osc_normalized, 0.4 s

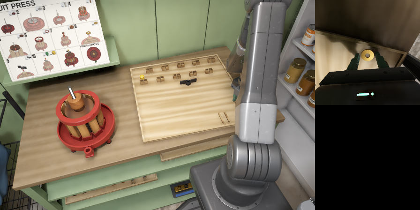R 428 -228 20, 0 0 -100, -97 -25 0, 48. Base. Camera -163 300 833, 64 -14 -75, -27 -96 -5

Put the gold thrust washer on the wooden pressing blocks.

[0.003, 0.011, 0.028, 0.003, 0.003, 0.000, 1.00, 0.000, 0.000, 0.000]
